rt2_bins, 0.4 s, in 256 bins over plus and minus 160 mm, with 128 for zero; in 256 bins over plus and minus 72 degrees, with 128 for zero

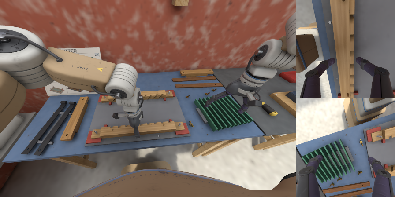R 312 -364 173, 0 0 -100, 34 94 0, 121, tips 0 -69 146, 0 68 147. L 313 21 54, -1 -4 -100, 100 -1 -1, 54, tips 0 36 146, 0 -35 146. Base. Camera 96 -10 530, 65 -7 -76, -10 -99 0

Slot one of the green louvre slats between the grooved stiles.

0 144 119 72 128 127 166 70 128 133 128 128 119 128 128 154 169 129 128 147 147 128 128 128 128 128 128 128 128 128
